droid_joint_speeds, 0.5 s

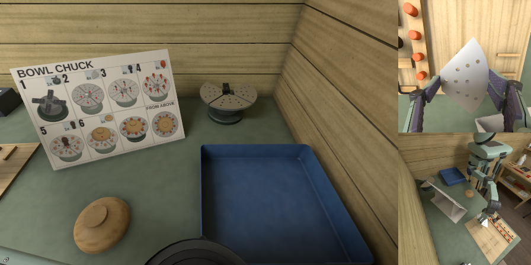R joints -86 103 86 42 84 102 -49, 524 611 935, 0 1 -100, 100 2 0, 84. Torso joints 600. Base. Head -2 45. Camera 238 -2 1332, 71 -2 -71, -3 -100 0

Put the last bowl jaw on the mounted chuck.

[-0.24, 0.23, -0.25, 0.81, -0.30, 0.20, -0.67, 0.39, 0.000, 0.000, 0.000, 0.000, 0.00, 0.00]
